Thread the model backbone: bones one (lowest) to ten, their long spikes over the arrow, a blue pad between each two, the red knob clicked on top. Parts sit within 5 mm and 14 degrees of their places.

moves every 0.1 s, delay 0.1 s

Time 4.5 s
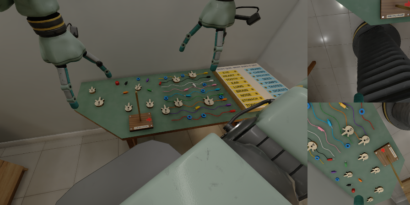C551 R541557354500600500417500444142t500418647i571541647m429541647e594492307 L442566324500600500583500556142t500582647i571459647m429459647e397513270 E466550

R500498498 L500499498
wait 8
Rt500501500i499500500m501500500 L498499497
Rt500509500i492496500m508496500 L491498487
Rt500512500i490494500m510494500 L483498474
R499499498t500511500i491494500m509494500 L474498461
Rt500508499i491495499m509495499 L468499452
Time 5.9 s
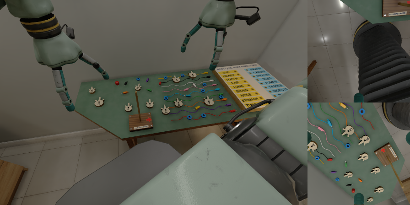C551 R541557354500600500417500444127t500428647i562536647m438536647e594492307 L438566319500600500583500556142t500582647i571459647m429459647e391512264 E466550

Rt500506500i491495500m509495500 L465499448
Rt500505500i491495500m509495500 L464499447500500500500
Rt500506500i490494500m510494500 L465498447
Rt500507500i490494500m510494500 L465498447
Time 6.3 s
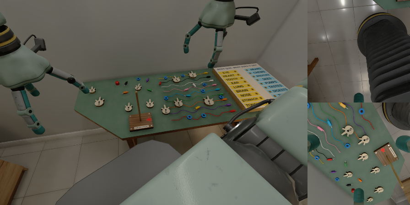C551 R541557354500600500417500444106t500436647i552530647m448530647e594492308 L425566301500600501583500556142t500582647i571459647m429459647e377513247 E466550

Rt500508500i490494500m510494500 L465499447
Rt500508500i496498500m504498500 L465499447
Rt500508500i496498500m504498500 L465499447
Rt500508500i497498500m503498500 L465499448
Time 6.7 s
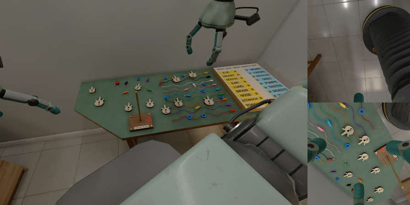C551 R541557354500600500417500444085t500446647i542525647m458525647e594492308 L413565283500600501583500556142t500582647i571459647m429459647e367516226 E466550

Rt500499500 L469499454
Rt500509499i484491497m516491497 L475499462
Rt500502500i497499500m503499500 L485499477
Rt500513498i488493497m512493497
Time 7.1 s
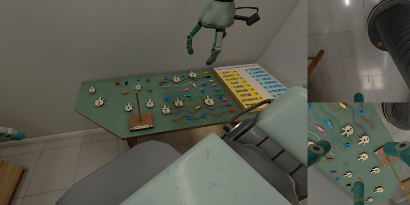C551 R541557354500600500417500444067t500453646i533519646m467519646e594492308 L402566267500600501583499556142t500582647i571459647m429459647e364519209 E466550

Rt500500501i508504501m492504501 L499499498
Rt500499501
hold
hold
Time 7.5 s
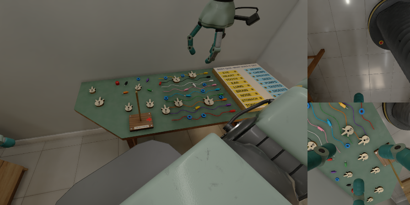C551 R541557354500600500417500444071t500455647i537521647m463521647e594492308 L401566266500600500583500556142t500582647i571459647m429459647e364519208 E466550

Rt500499499
R501498498 L500499497
R501497497 L500498497
hold
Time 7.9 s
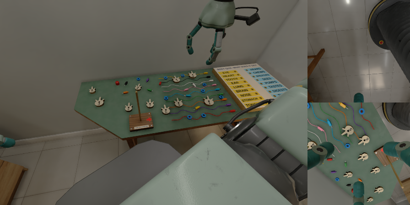C551 R541557354500600500417500444075t500454646i540523647m460523647e594492308 L401566266500600500583500556142t500582647i571459647m429459647e364519208 E466550

hold
hold
hold
B500498502
B499491509
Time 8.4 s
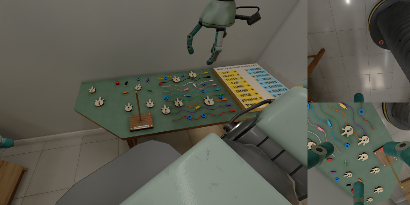C551 R541557354500600500417500444075t500454646i540523647m460523647e594492308 L401565266500600500583500556142t500582647i571459647m429459647e364519207 E466550

B498478522
B496464536
L507497502 B496452547
B496445553
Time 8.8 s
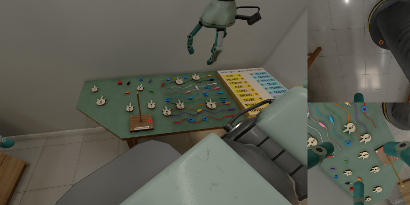C550 R542557354501600500417501444075t500454646i540523647m460523647e598493312 L402566266501600500583499556142t500582647i571459647m429459647e369518208 E466550

B496443556
B496445555
B496451549
B497461539
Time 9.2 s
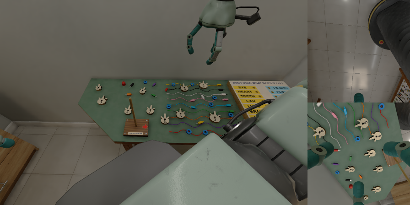C551 R541557354500600499417500444075t500454646i540523647m460523647e593492310 L401565266500600500583500556142t500582647i571459647m429459647e365519206 E466550

B498474526
R497497496 B499488512
hold
hold
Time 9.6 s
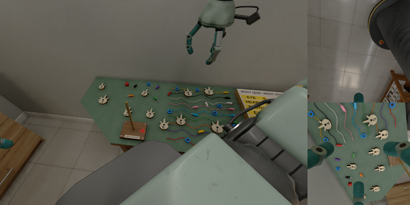C551 R540557353500600499417500444075t500454646i540523647m460523647e592492307 L400565265500600500583500556142t500582647i571459647m429459647e362519206 E466550

hold
hold
hold
hold
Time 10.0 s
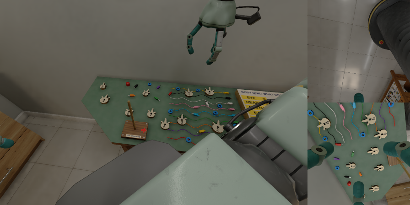C551 R541557354500600500417500444075t500454646i540523647m460523647e595492308 L401565266500600500583500556142t500582647i571459647m429459647e364519208 E466550

hold
hold
hold
hold
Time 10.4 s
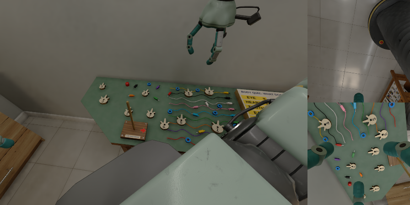C551 R541557354500600500417500444075t500454646i540523647m460523647e594492308 L401565266500600500583500556142t500582647i571459647m429459647e364519208 E466550

R502499499500499500500
R505499499500498500500
R509499499501496499500
R512498498501495499500
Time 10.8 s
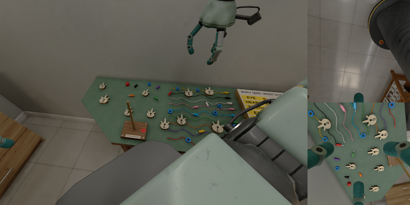C551 R542557354500600500418500443075t500454646i540523647m460523647e595492307 L401565266500600500583500556142t500582647i571459647m429459647e364519207 E466550

R515498497501493499500
R519499497501491499500
R523500497502489498500
R526501496502487498500
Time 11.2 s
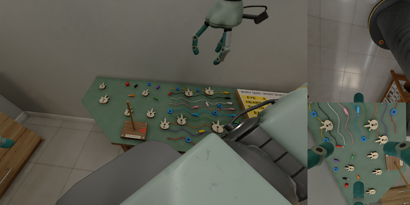C551 R548557353501600501424502435075t500454646i540523647m460523647e599494304 L401565266500600500583500556142t500582647i571459647m429459647e364519208 E466550

R528501495501485498500
R531502494501484497500
R533504493500482497500
R534506492500481497500
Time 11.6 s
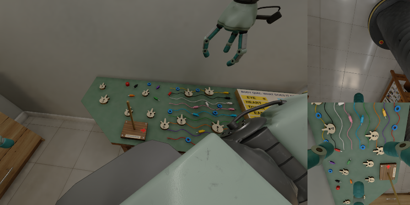C551 R558558352503600503438505422075t500454646i540523647m460523647e605497297 L401565266500600500583500556142t500582647i571459647m429459647e364519208 E466550

R535508490500479498500e518514482
R535509488499477498500e520517482
R535512487499475498500e521520482
R535515486498474498500e519521483
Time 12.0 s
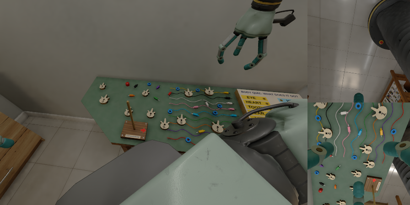C551 R571561349504600504461505408075t500454646i540523647m460523647e612503290 L401565266500600500583500556142t500582647i571459647m429459647e364519208 E466550

R533518485497473498500e519524483
R530521484497471499500e519527484
R528523484497469499500e518529485
R525525484496468500500e518531486
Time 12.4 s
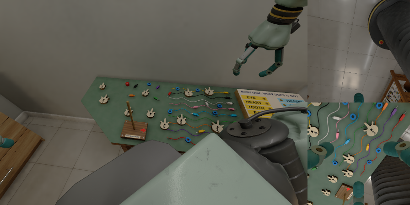C551 R583569344504600502495502400075t500454646i540523647m460523647e619512283 L401565266500600500583500556142t500582647i571459647m429459647e364519208 E466550

R522528484496467501500e516533488
R518529484496466502500e515535490
R514531485496464502500e514535491
R510531485496463502500e512536494
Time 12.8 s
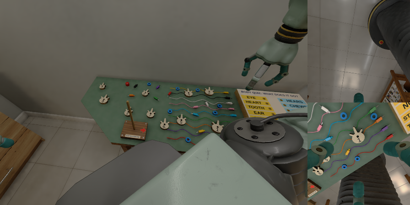C551 R590579339502600499536498407075t500454646i540523647m460523647e625525278 L401565266500600500583500556142t500582647i571459647m429459647e363519208 E466550

R507532487497463503500e510537495
R503532488497463504500e508538498
R499532490497462504500e507538500
R496530491498462504500e505537502
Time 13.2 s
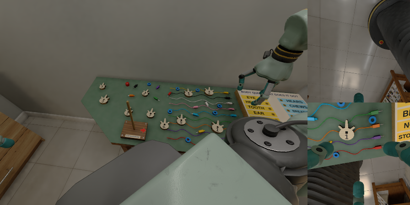C551 R592591334499600495574497433075t500454646i540523647m460523647e628538276 L401565266500600500583500556142t500582647i571459647m429459647e363519208 E466550

R494529492498462504500e503534504
R491527493499463505500e502533504
R489526494499463505500e500533506 Le500500500
R488523496500464505500e499532507
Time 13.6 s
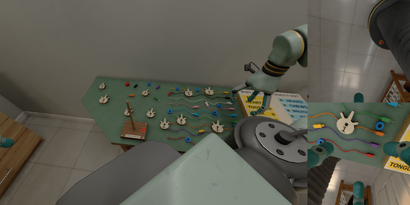C551 R590602332496600492597501474075t500454646i540523647m460523647e629551277 L401565266500600500583500556142t500582647i571459647m429459647e363519208 E466550

R487522497500465504500e498530509
R486519498501467504500e496527511
R486517499501469504500e496525510
R486515499501471504500e496521510
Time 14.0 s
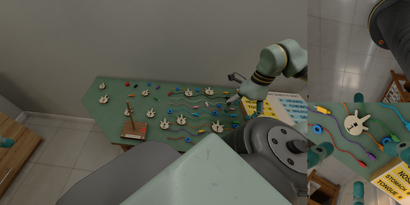C551 R585611331495599490598507518075t500454646i540523647m460523647e628562280 L401565266500600500583500556142t500582647i571459647m429459647e363519208 E466550

R487513500501473504500e496518510
R488511500501475503500e497517508
R489509500501478503500e496517508
R489507500501480502500e496514509
